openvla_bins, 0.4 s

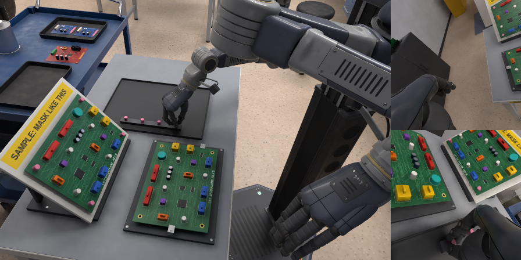R -66 -27 1042, -3 71 71, -85 35 -39, 4, tips 15 36 125, 24 52 126, 6 56 126, -10 40 62, -21 39 57. L 183 153 486, -3 71 70, 94 -21 26, 96, tips 15 12 123, 21 -106 124, 4 -106 125, -13 -107 122, -28 -104 102. Base. Camera 751, 4 -71 -70

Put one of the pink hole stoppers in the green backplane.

130 118 116 128 128 128 0 128 128 128 129 129 128 128 128 128 128 129 127 128 129 127 128 128 128 128 128 128 255 128 128 128 128 128 128 128 128 128 128 128 128 128 128 128 128 128 128
